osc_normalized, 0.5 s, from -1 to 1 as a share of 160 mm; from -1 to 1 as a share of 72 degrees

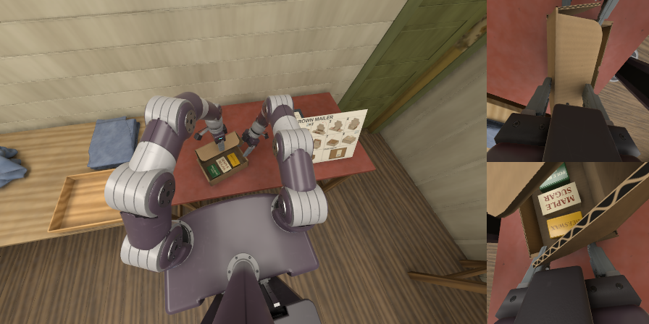R 493 -134 88, -14 52 -84, 98 20 -4, 68. L 478 -8 220, 2 1 -100, -98 -20 -2, 58. Base. Camera 4 -15 907, 44 -11 -89, -24 -97 0

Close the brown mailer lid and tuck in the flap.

[0.002, -0.002, -0.004, 0.003, -0.003, -0.001, -0.49, -0.074, -0.023, -0.048, 0.005, -0.005, 0.001, -0.19, 0.000, 0.000, 0.000]
